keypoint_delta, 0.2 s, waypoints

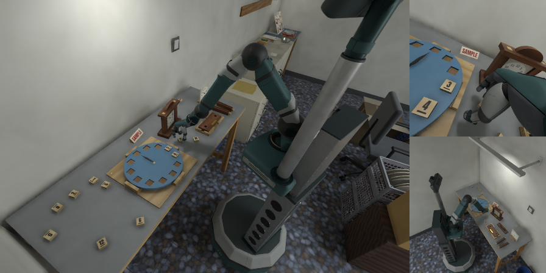R -79 776 804, -9 96 -26, -76 10 64, 35, tips 15 13 124, 15 82 125, 6 43 74. Base. Camera 847, 6 68 73, 100 -9 0

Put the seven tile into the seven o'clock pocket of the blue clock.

R526501554470499497487496503t500500500i500499500m500500500 B500500500
